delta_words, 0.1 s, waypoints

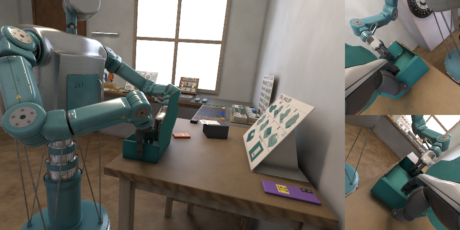R -83 313 692, 0 100 2, 24 -2 97, 48, tips 15 15 124, 21 79 125, 4 78 125. L -33 317 894, 0 100 0, 27 0 96, 4, tips 15 -45 123, 22 -64 125, 4 -63 123. Base. Camera 1152, 2 23 97, 100 -8 0

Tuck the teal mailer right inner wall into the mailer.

R down 1 near 1 tipnear 1 close 1t500500500i500499500m500500500 L right 0 close 4t503478490i499513496m501509496 B500500500
